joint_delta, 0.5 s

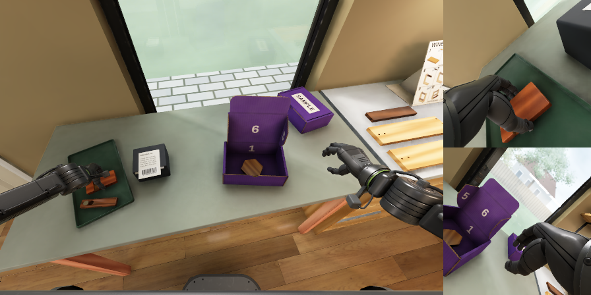R joints -51 74 23 135 3 -27 69, 432 -308 1063, 46 10 -88, 87 18 47, 31, tips 13 18 105, 17 61 105, 4 61 105, -10 61 102, -23 63 91. L joints 27 71 -62 93 25 -43 79, 470 452 880, 0 0 -100, -89 -46 0, 52, tips 14 -4 105, 17 -68 105, 3 -69 105, -11 -65 102, -23 -65 91. Torso joints 857. Base. Head 0 52. Camera 127 0 1520, 61 0 -79, 0 -100 0

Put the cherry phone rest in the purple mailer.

R499499501500500501499501t500500500i500500500m500500500r500500500l500500500 L536572524611575439457485t501470495i499519496m500508499r500505499l500500500 B500500500
